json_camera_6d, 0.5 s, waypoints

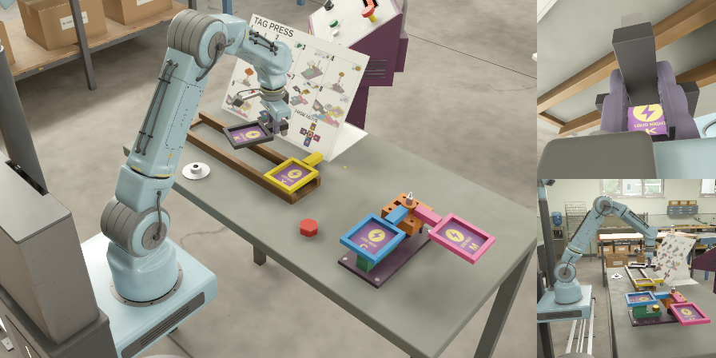R 9 -149 1568, 0 78 62, 41 57 -71, 23. Base. Camera 952, 0 -79 -62
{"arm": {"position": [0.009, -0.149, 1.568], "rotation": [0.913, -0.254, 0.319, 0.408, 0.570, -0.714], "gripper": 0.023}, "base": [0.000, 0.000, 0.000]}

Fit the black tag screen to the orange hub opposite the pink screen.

{"arm": {"position": [0.144, -0.088, 1.439], "rotation": [0.991, 0.079, -0.108, -0.134, 0.613, -0.779], "gripper": 0.013}, "base": [0.000, 0.000, 0.000]}
